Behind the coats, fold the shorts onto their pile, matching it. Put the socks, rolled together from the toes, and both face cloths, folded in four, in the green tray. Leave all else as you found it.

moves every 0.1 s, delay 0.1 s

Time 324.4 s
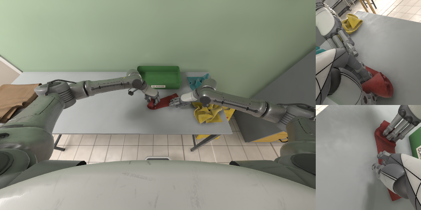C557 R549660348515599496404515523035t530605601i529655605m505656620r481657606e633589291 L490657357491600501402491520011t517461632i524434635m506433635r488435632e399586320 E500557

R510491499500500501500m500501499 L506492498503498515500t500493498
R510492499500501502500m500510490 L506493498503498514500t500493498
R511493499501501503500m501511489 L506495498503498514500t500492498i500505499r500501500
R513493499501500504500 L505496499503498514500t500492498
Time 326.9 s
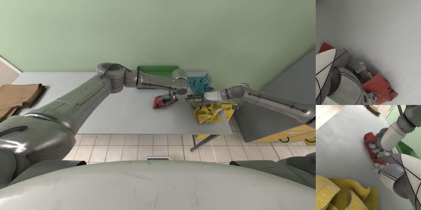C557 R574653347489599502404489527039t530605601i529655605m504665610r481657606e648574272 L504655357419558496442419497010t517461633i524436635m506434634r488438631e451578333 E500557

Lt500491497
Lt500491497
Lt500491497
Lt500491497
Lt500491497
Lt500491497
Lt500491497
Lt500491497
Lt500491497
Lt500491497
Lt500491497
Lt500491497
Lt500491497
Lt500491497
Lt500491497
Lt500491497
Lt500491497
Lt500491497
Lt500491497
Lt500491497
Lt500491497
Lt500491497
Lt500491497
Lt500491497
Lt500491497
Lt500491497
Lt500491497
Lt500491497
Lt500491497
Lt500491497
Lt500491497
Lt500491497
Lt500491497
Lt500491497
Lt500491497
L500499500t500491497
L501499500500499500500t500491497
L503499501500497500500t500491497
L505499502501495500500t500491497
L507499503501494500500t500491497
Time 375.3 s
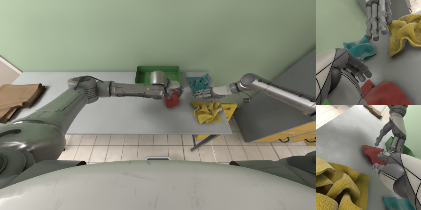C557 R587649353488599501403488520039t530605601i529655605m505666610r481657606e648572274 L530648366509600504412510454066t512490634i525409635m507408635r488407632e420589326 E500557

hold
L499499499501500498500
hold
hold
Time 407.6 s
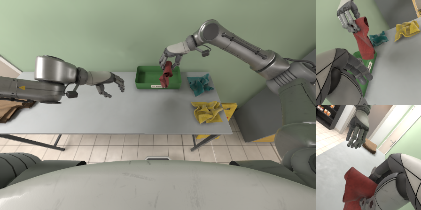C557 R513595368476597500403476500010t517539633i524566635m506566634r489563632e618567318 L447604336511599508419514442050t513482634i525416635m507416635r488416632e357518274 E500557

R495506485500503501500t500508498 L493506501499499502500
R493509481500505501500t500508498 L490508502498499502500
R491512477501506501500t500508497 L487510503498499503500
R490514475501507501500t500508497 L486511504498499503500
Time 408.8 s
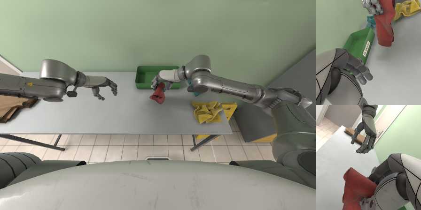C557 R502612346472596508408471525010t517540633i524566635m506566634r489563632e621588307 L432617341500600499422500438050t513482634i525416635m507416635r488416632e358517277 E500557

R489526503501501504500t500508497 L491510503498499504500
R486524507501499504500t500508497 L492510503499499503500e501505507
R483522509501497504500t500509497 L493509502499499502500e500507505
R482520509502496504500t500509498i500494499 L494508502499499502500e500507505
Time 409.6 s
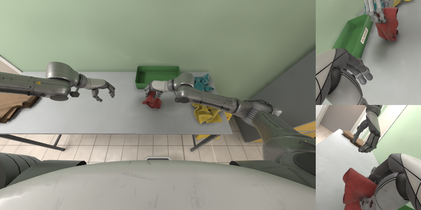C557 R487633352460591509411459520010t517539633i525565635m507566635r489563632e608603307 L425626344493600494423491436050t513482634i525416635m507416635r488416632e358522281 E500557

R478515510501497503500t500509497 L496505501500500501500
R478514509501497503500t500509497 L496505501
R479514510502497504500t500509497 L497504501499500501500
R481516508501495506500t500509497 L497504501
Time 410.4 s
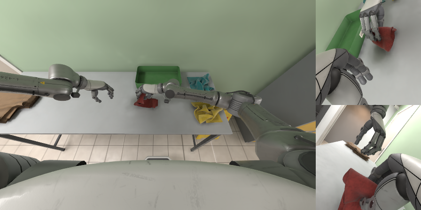C557 R472648359445584504417445507010t517540633i525565635m507566635r489562631e595603315 L421631345491599493424489436050t513482634i525416635m507416635r488416632e359524282 E500557

R506512501500492513500t500509497e479541474 L501501499
R508511501500492512500t501510497i499493498m500496499r500498500e478534478 L501500500500500501500
R508510500501493511500t500509497e480524485 L500500499500500501500
R507508500500495509500t500509497 L500500499499500501500
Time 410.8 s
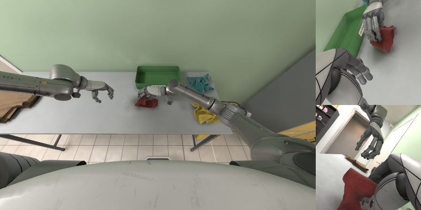C557 R474652360431573497427431499009t517540633i525565635m507566635r489561632e588616306 L420632346490599492424487436050t513482634i525416635m507416635r488416632e359524283 E500557

R506506500500497506500t500509497
R505504500500498503500t500509497
R503501499t500509497
Rt500509497
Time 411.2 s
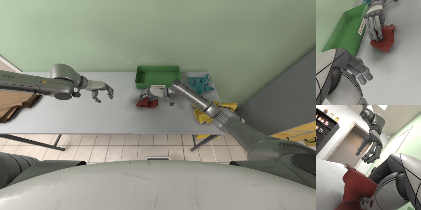C557 R476655360426567495433426496009t517540633i525565635m507565635r489561632e585619304 L420632346490599491424486436050t513482634i525416635m507416635r488416632e359523284 E500557

Rt500509497
Rt500509497
Rt500509497
R502498499500499501500t500506498i499495498m500498499r500501500
R504498499501499501500t498493500i500506500m500508500r500510501
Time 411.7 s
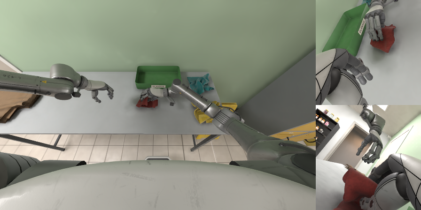C557 R476654360426567494433426495010t517540633i525565635m507565635r489561632e585619304 L420632346490599491424486436050t513482634i525416635m507416635r488416632e359523284 E500557

R504498498501499497500t496479501i500519500m500518500r500523500
R504498498501500489500t496475501i500521500r500519499
R504497499501500484500t497481500i500516500m500514500r500511499
R505497499501500484500t499491500i500507500r500509499
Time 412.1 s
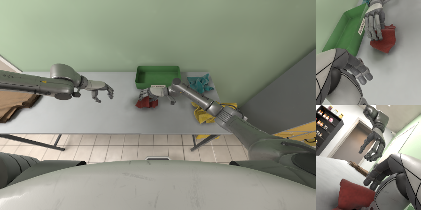C557 R477654360435576494424435494054t513516634i525587635m507584635r489583632e589614308 L420632346490599491424486436050t513482634i525416635m507416635r488416632e359523284 E500557

R505498499501500486500i500502500
R505498500501500488500e507476517
R504499500501500489500r500501500e505477516
R504499499501500491500e503480514
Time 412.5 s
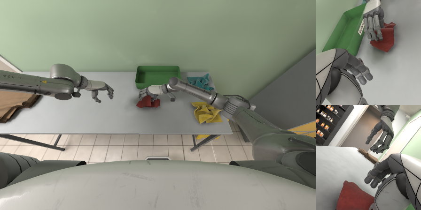C557 R479655360449586495415448493060t512513634i525589636m507588635r489589631e593606313 L420632346490599491424486436050t513482634i525416635m507416635r488416632e359523284 E500557

R505499499501500491500e502483512
R505499499501500491500e500483512
R504499499501500491500t500501500e499483511
R504499499501500491500e498484511
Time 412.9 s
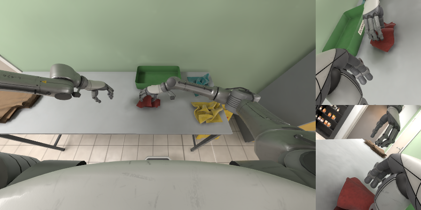C557 R482655361462592497408462493060t512513634i525589636m507588635r489589631e594597319 L420632346490599491424486436050t513482634i525416635m507416635r488416632e359523284 E500557

R504499499501500491500
R505499499501500492500
R505499499501500493500
R505500499501500494500
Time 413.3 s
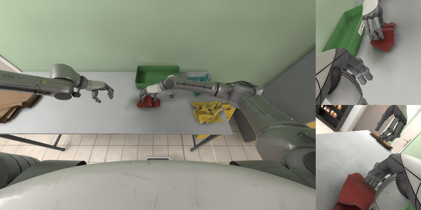C557 R484655361473596498404473492059t512513634i525589636m507588635r489589631e594591323 L420632346490599491424486436050t513482634i525416635m507416635r488416632e359523284 E500557

R503500499500500495500
R502500499500500496500
R501499499500500497500
hold
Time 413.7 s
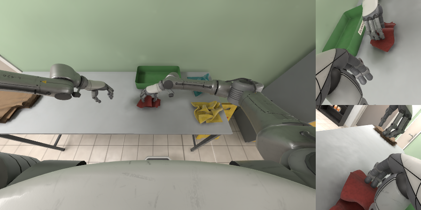C557 R485656361478598498403478492059t512513634i525589636m507588635r489589631e593589324 L420632346490599491424486436050t513482634i525416635m507416635r488416632e359523284 E500557

hold
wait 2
R502497498500500506500t499496500i500503500m500504500r500504500
R502495498500501512500t499493500i500507500m500508500r500507500
R502494499500502514500t498490500i500510500m500510500r500510500
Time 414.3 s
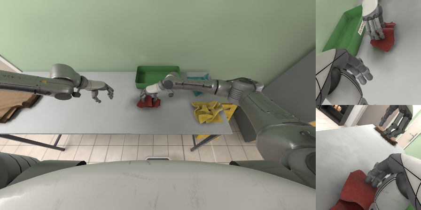C557 R485655360474597498404474492064t512511634i525591636m507591635r489592631e596591322 L420632346490599491424486436050t513482634i525416635m507416635r488416632e359523284 E500557

R501494499500502512500t498490500i500510500m500510500r500510500
R499495498500502507500t498489499i500510500m500510500r500510500
R498496498t498490499i500509500m500511500r500509500
R496496498500501499500t499491499i500506500m499510500r500508500
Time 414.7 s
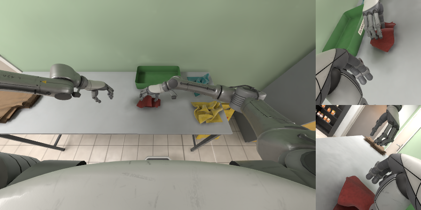C557 R484653360461592499408461495087t510500634i525603636m507602636r488603631e597595318 L420632346490599491424486436050t513482634i525416635m507416635r488416632e359523284 E500557

R496497498500502497500i500504500r500506500
R496498498500502496500i500503500
R496499498500502495500e494489509
R495499499500501495500
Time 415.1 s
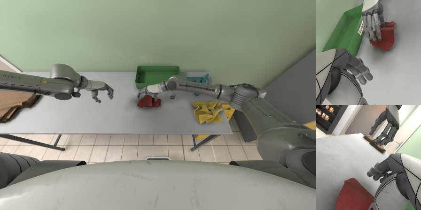C557 R482653360465594499406465497104t509491633i525611635m506612636r488612631e596592321 L420632346490599491424486436050t513482634i525416635m507416635r488416632e359523284 E500557

R495499499500501494500i500502499
R495499498500502494500
R496500498501502494500
R496501498501501494500i500504499
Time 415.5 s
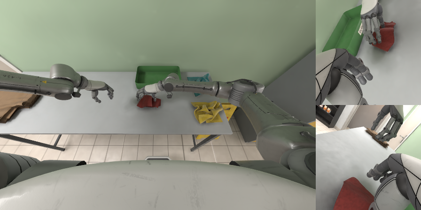C557 R480653360473596500404473500103t509491633i525608636m506612636r488612631e593589324 L420632346490599491424486436050t513482634i525416635m507416635r488416632e359523284 E500557

R495502498500501493500
R495502499500502492500
R496503499500502492500
R497504499500501492500
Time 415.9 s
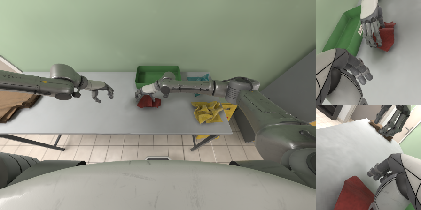C557 R478654360484599501401484502104t509491633i525612635m506612636r488612631e589588326 L420632346490599491424486436050t513482634i525416635m507416635r488416632e359523284 E500557

R498504499500501491500
R499504499500502491500
R499504500500502491500
R499505499500502492500
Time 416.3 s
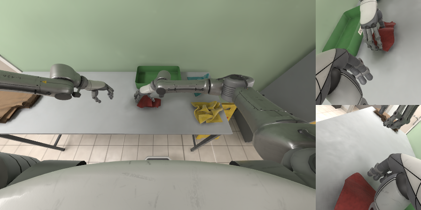C557 R478657360496600500400496504104t509491633i525612635m506612636r488612631e583586329 L420632346490599491424486436050t513482634i525416635m507416635r488416632e359523284 E500557

R499504499500502492500
R500504500500501494500
R499503500500501495500
R500502499
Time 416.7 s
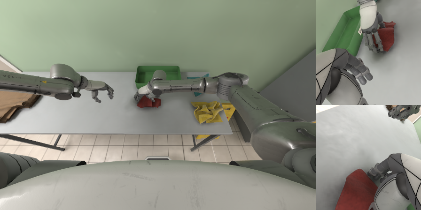C557 R478659360507600500400507506104t509491633i525612635m506612636r488612631e579586330 L420632346490599491424486436050t513482634i525416635m507416635r488416632e359523284 E500557

R501501499500502499500
Re498498501
hold
hold
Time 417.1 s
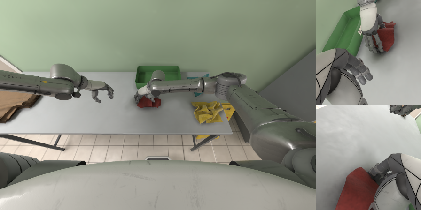C557 R478660360508600500401508508104t509491633i525612635m506612636r488612631e578585330 L420632346490599491424486436050t513482634i525416635m507416635r488416632e359523284 E500557

hold
hold
R502498498500499500500t501505501i500497501m500497500r500497500
R503498498t501508501i500494501m500493500r500493500
R504498499t502510500i500491500m500491500r500491500
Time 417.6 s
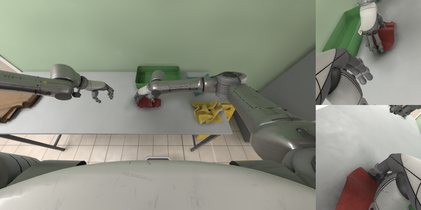C557 R478659360509600499401509507100t509494634i525610636m506610636r488610631e579585330 L420632346490599491424486436050t513482634i525416635m507416635r488416632e359523284 E500557

R504499499500499500500t502510500i500491500m500490500r500490500
R504499499t502509500i500491499m500490500r500490500
R504499499t501509500i500491500m501489500r500489500
R504499499500499499500t502510500i500490500m501489500r500489500
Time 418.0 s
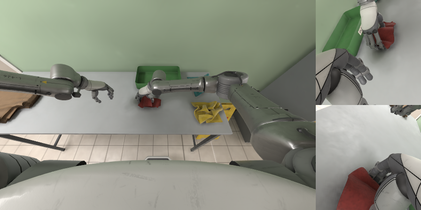C557 R479659360509600500401509506075t511506634i525597636m506597636r488597631e579585330 L420632346490599491424486436050t513482634i525416635m507416635r488416632e359523284 E500557

R504499498t501503500i500490500m500494500r500495500
R504499498t500503500i500498500m500499500r500496500
R504499499500500499500t500509499i500496499m500497499r500495500
R504499499500499499500t501514498i499494499m500496499
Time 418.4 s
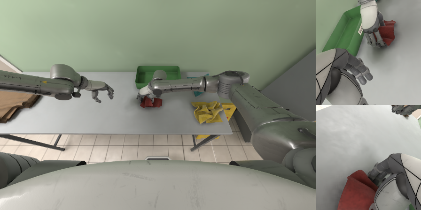C557 R481659360510600500401510505060t512513634i525589636m507590636r489588631e580584330 L420632346490599491424486436050t513482634i525416635m507416635r488416632e359523284 E500557

R504499499t501513498i499493499m500495499r500496500
R504499499500499499500t500508499i500494500m500495500r500495500
R504499499t499502500m500495500r500494500
R504499499500499499500t499499501r500495500
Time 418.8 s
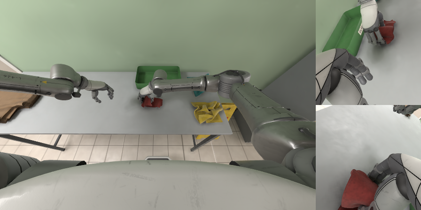C557 R482659360511599500401511504039t515527632i524581635m507583635r489582631e581583331 L420632346490599491424486436050t513482634i525416635m507416635r488416632e359523284 E500557

R505499499t499498501m500498500r500496500
R504499499500499499500r500497500
R504499499500500498500m500499500r500497500
R504499499500500498500t500499500
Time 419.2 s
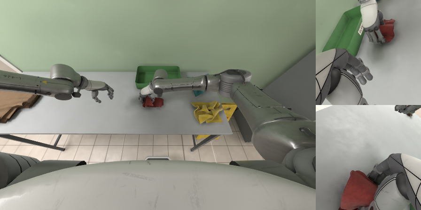C557 R484659360513599500401513503040t514524634i525580635m507580635r489576631e581582331 L420632346490599491424486436050t513482634i525416635m507416635r488416632e359523284 E500557

R504499499
R503499499500499499500
Rt500499500
R501499499500500500500
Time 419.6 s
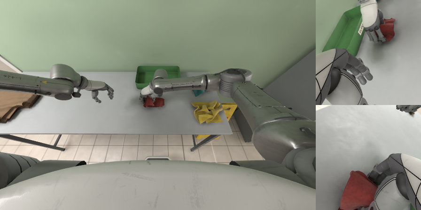C557 R485659360514599500401514502041t514523634i525580635m507580635r489575631e581582331 L420632346490599491424486436050t513482634i525416635m507416635r488416632e359523284 E500557

hold
Rm500500501
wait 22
R502499499t500504500i500498500m500498499
R503499499t500508499i500496500m500497499
R503500499t501512498i500493499m500496499r500499500
R503500499t500511498i500494499m500496499r500498500
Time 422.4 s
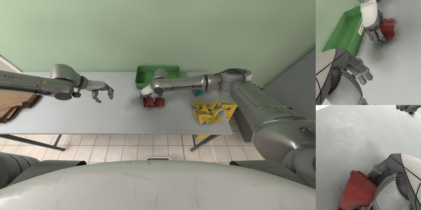C557 R485659360514599500401514502036t515526633i525578635m507578635r489575631e582582331 L420632346490599491424486436050t513482634i525416635m507416635r488416632e359523284 E500557

R503500499t500508499i500495500m500496500r500497500
R504499498t500505499i500496500m500497500r500497500
R504499498t499505499i500495499m500497500r500497500
Rt500505499i499495499m500496500r500496500
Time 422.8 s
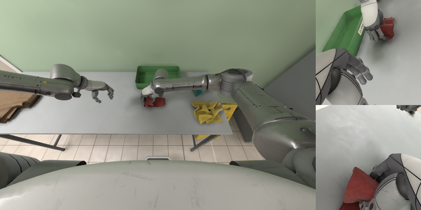C557 R486660360514599500401514502021t516536632i525572635m507573634r489572632e583582331 L420632346490599491424486436050t513482634i525416635m507416635r488416632e359523284 E500557

Rt500505499
R501499499t500505499i500496500m500497500r500497500
Rt500505499i500496499m500497499
Rt500506499i500495499m500497499r500497500
Rt500506499m500497499
